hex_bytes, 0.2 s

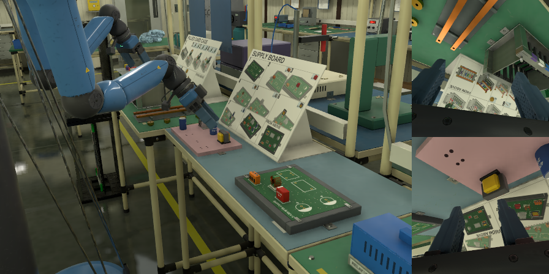R 6 378 1169, 63 78 -8, 11 1 99, 48. L -270 254 1551, 33 86 38, -76 1 65, 94. Camera 468, -1 34 94, 100 4 0

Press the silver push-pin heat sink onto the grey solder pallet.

925A9A71E6677D96267D78007FF800800800800000
